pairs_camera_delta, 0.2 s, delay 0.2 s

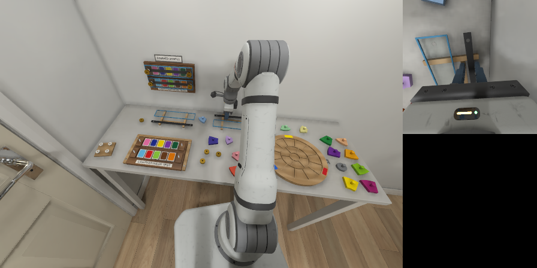R 149 -108 892, 2 57 82, 16 -81 56, 22. Base. Camera 1444, 0 -66 -75

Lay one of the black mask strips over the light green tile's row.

position x=+0 y=-4 z=-4 grip=-13 | base forward=+0 left=+0 turn_left=+0.0
